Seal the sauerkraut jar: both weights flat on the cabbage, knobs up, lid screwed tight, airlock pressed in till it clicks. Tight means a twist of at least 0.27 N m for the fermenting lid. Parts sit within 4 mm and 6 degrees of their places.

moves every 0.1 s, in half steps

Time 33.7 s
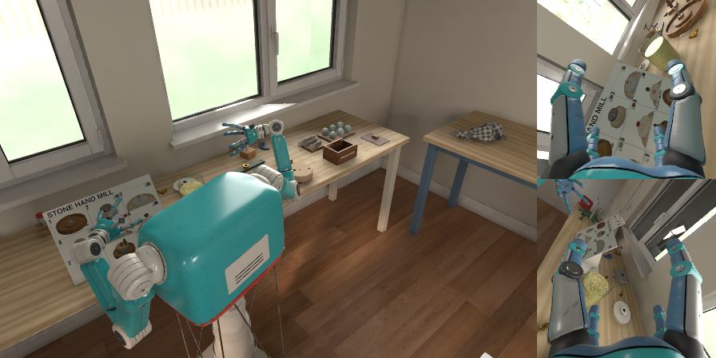C533 R451684611404510474475507597126t500427623i572500623m500572623r428500623e515735585 L362704509512516598598514486126t500573623i573500623m500427623r427500623e383757433

R502498500 L500498500
R502494500 L500494500e494496491
R502484498e510484498 L502482498e483484477
R500468498e516468497 L502468498e477468466
R502456498e516456499 L502458498e476456464
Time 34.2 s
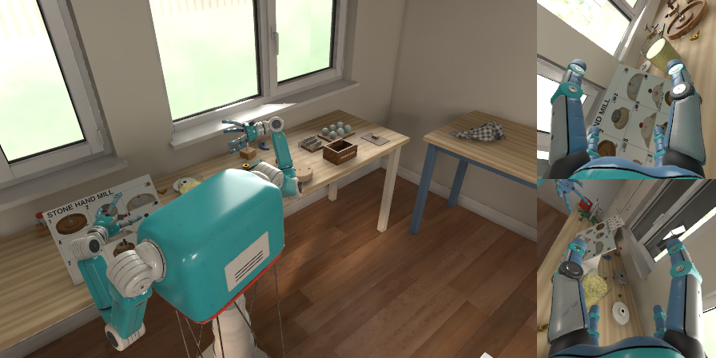C533 R451679611404510474475507597126t500427623i572500623m500572623r428500623e516731585 L362699509512516598598514486126t500573623i573500623m500427623r427500623e380754429

R502448500e513450502 L500448500e471448469
R500448500e511448502 L500446500e472448475
R500450500e508452500 L500450500e480450480
R500454500e508456498 L502454500e486452480
R502456498e507458496 L502456500e490454480
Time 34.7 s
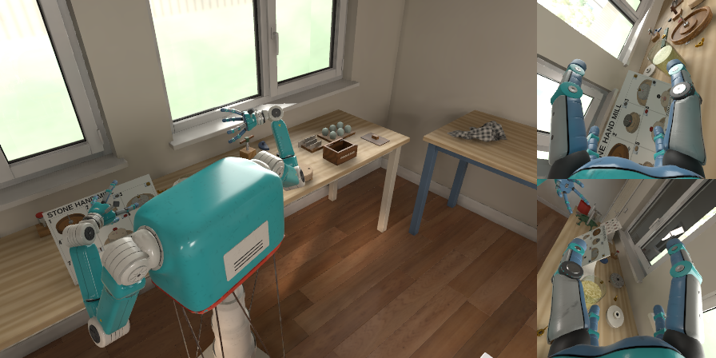C533 R451666612404510474475508597126t500427623i572500623m500572623r428500623e519718585 L362686509512516598598514485126t500573623i573500623m500427623r427500623e373740423

R502458498e505458497 L500458498e492454479
R500456500e506456499 L500456498e490452482
R500456500e506456499 L500456500e488452482
R502458500e506458499 L502458500e490452482
R502456500e506458499 L502456498e488452480
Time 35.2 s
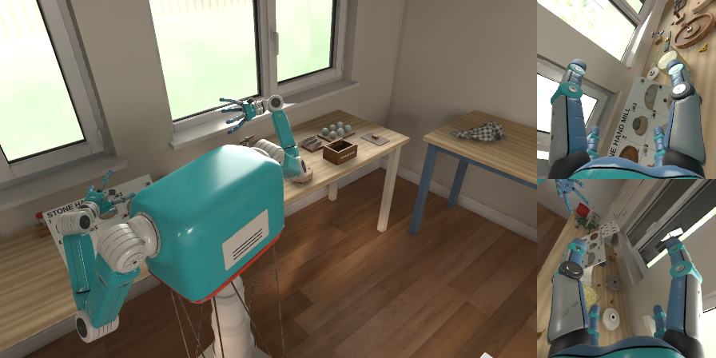C533 R451655612404510474475507597126t500427623i572500623m500572623r428500623e521706585 L362675509512516598598514485126t500573623i573500623m500427623r427500623e370726418

R500458498e508458498 L502458498e485450479
R500466498e507464494 L500466500e490454473
R500478500e506474491 L500480500e496462470
Le496478478
R502498500
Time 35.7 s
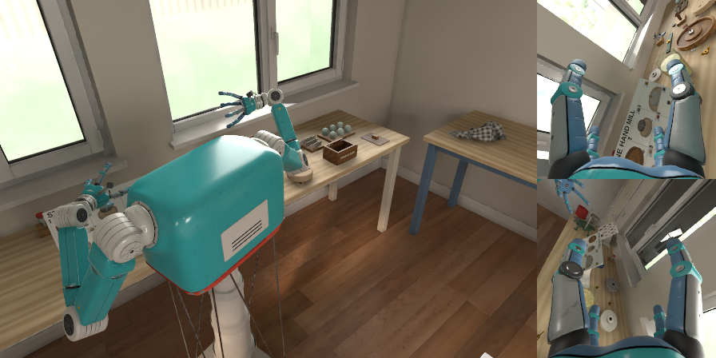C533 R451649611404510474475507597126t500427623i572500623m500572623r428500623e522697583 L362669509512516598598514485126t500573623i573500623m500427623r427500623e367716412

L500496500
hold
hold
L488492502498498500500t500493500i493500500m500507500r507500500
L473488506492496500500t500488500i488500500m500512500r512500500
